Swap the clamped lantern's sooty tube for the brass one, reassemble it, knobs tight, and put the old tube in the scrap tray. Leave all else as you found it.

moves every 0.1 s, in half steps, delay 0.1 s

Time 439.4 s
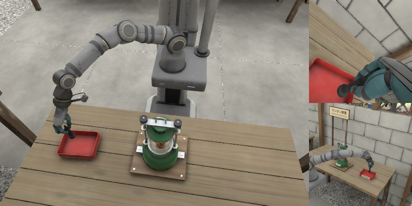C553 R402687351500600500455500411007t513529604i517551605m503547605e465631431

R483514505500506500500
hold
hold
hold
hold
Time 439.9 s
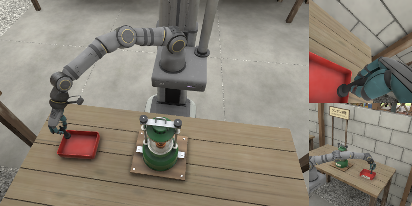C553 R399690352500600500451500413007t513529604i517551605m503547605e465633431

R506504501
R510514500
R510534500
R506552499
R502560500
R500554500
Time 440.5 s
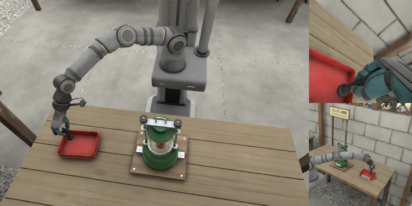C553 R400696352500600500451500413007t513529604i517551605m503547605e464634431

R500540500
R500528500
hold
R500506500
hold
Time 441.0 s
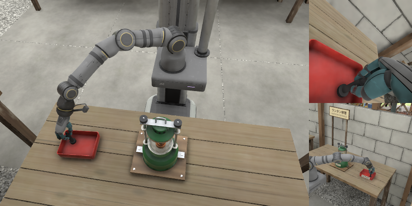C553 R400703352500600500451500413007t513529604i517551605m503547605e463637431

hold
R511500494t500506498i500495499m501499500
R520498489t499505499i500496499
R528500485t499504499i500497499m501500500
R532502483t500503499
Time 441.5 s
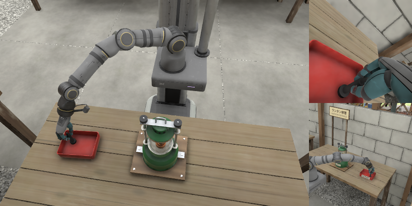C553 R402703351500600500451500413008t512529604i518551605m504548605e464635430

R531504481
R531508481t501503499
R530512483i500498500e506492497
R530516485i500499500e504494497
R528518485t500503499
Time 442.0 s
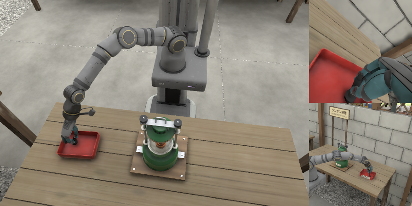C553 R409704347500600500451500413010t513528604i518551605m504549605e466632429

R526522486
R522524486
R520526487
R518526489
R517530491
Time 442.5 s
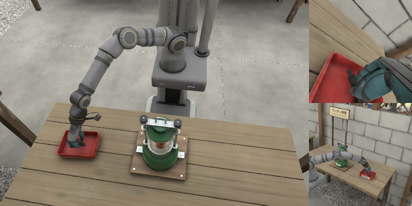C553 R414709345500600500451500413010t513527604i518551605m504549605e467633427

R513532492m499500500
R509530494
R505520495t500499501
Rt501500500
R502510500
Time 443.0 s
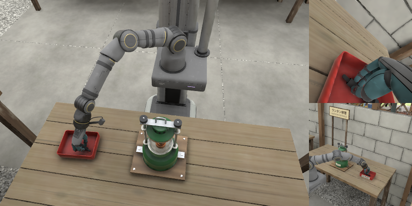C553 R416714343500600500451500413009t512528604i518550605m503549605e467634425

hold
Rt500504499
hold
Rt500502500i500499500m500499500
Rt500499500i500499500m500499500
Ri500501500m500501500
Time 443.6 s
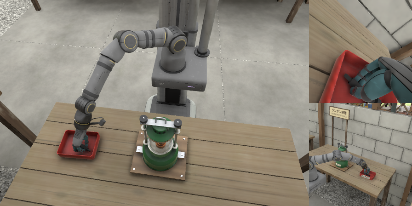C553 R416715343500600500451500413012t513526605i518551605m503550606e467634425

Rt500498500i500502500m500502500
Rt500498500i500503500m500503500
Rt500497500i500503500m500503500
Rt500492500i500508500m500510500
Ri500509500m500510500
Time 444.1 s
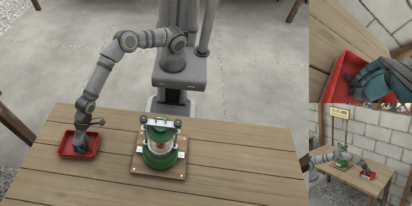C553 R416715343500600500451500413018t512523605i518554605m503553606e467635425

Rt500494500
hold
hold
hold
R500488500
R500468500
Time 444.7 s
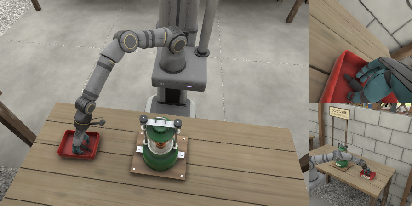C553 R416715343500600500451500413034t512516605i518563605m503563606e467634426

R500446500
R500432500
R502430502
R505438503
R509432509
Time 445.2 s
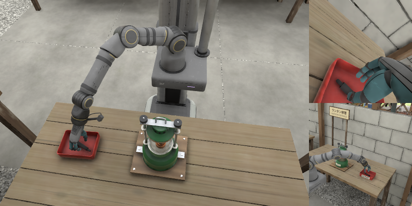C553 R416704344500600500451500413034t512516605i518563605m503563606e469628428

R514416514
R519398519
R522388523
R520396521
R517418518500500500500
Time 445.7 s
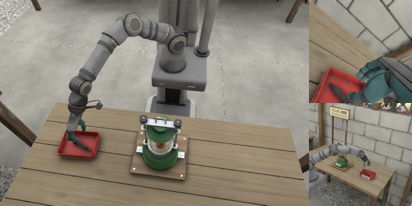C553 R420684347500600500451500413034t512516605i518563605m503563606e474615434

R512446510
R505472505
hold
R500496500
hold
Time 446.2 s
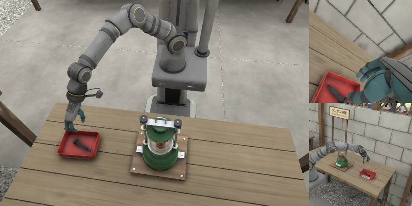C553 R421675349500600500451500413034t512516605i518563605m503563606e476612436

hold
hold
hold
hold
hold
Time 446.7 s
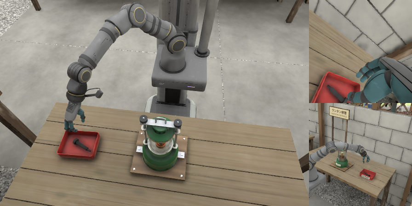C553 R421675349500600500451500413034t512516605i518563605m503563606e476612435

hold
hold
hold
hold
hold
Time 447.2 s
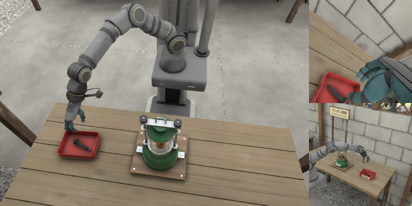C553 R421675349500600500451500413034t512516605i518563605m503563606e476612435

done
